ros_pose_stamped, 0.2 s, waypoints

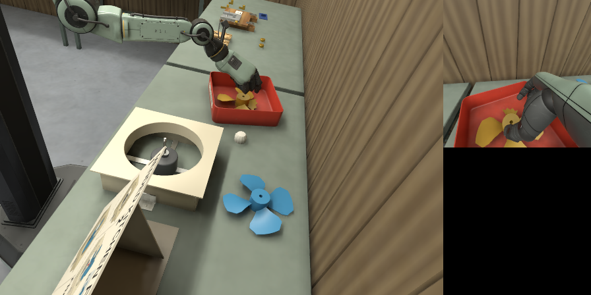R 721 157 104, 30 45 -84, 84 -55 0, 45, tips 19 12 149, 19 100 150, 8 53 90, -13 48 79. Camera 596 -814 657, 6 74 -67, 99 5 15
pose: {position: {x: 0.7211, y: 0.1573, z: 0.1038}, orientation: {x: -0.844, y: -0.458, z: -0.246, w: 0.131}}
gripper: {position: 0.0454}
thumb: {thumb_x: 0.0193, thumb_y: 0.0120, thumb_z: 0.1485}
index: {index_x: 0.0193, index_y: 0.1001, index_z: 0.1497}
middle: {middle_x: 0.0082, middle_y: 0.0528, middle_z: 0.0897}
ring: {ring_x: -0.0133, ring_y: 0.0482, ring_z: 0.0795}

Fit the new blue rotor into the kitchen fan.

pose: {position: {x: 0.7260, y: 0.1143, z: 0.1178}, orientation: {x: -0.858, y: -0.428, z: -0.254, w: 0.125}}
gripper: {position: 0.0460}
thumb: {thumb_x: 0.0193, thumb_y: 0.0111, thumb_z: 0.1485}
index: {index_x: 0.0193, index_y: 0.1004, index_z: 0.1497}
middle: {middle_x: 0.0083, middle_y: 0.0528, middle_z: 0.0890}
ring: {ring_x: -0.0133, ring_y: 0.0482, ring_z: 0.0796}
